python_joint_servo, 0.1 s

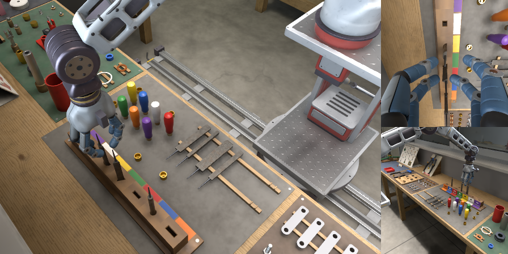R joints 14 61 61 0 58 166, 917 -179 166, 0 0 -100, -100 0 0, 41, tips 18 -17 147, 18 40 151, -18 17 147, -18 -17 147. Torso joints 532. Camera 1086 286 786, -44 -45 -78, -72 69 0
arm.servo_j([0.247, 1.059, 1.068, -0.002, 1.009, 2.893])
arm.gripper.move(0.041)
arm.move_thumb(0.018, -0.017, 0.147)
arm.move_index(0.018, 0.040, 0.151)
arm.move_middle(-0.018, 0.017, 0.147)
arm.move_ring(-0.018, -0.017, 0.147)
torso.move(0.532)

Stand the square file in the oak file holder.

arm.servo_j([0.241, 0.998, 1.102, -0.014, 1.032, 2.775])
arm.gripper.move(0.022)
arm.move_thumb(0.018, -0.017, 0.146)
arm.move_index(0.018, 0.022, 0.147)
arm.move_middle(-0.018, 0.016, 0.146)
arm.move_ring(-0.018, -0.016, 0.146)
